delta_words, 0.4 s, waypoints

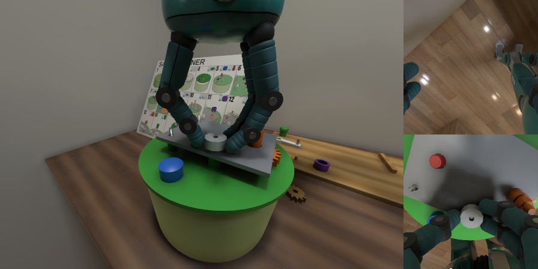R 14 60 136, 0 100 -1, 100 0 -3, 19, tips 0 -19 146, 12 17 147, -12 18 146. L -437 -86 -72, -1 100 1, 97 0 23, 112, tips 0 65 146, 12 -64 147, -12 -64 147. Base. Head -14 24. Camera 216, 0 41 91, 100 0 0

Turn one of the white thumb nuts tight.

R right 0 cw 2 close 19t500514494i500490497m500491497 L right 0t500501500i500500500m500500500 B500500500
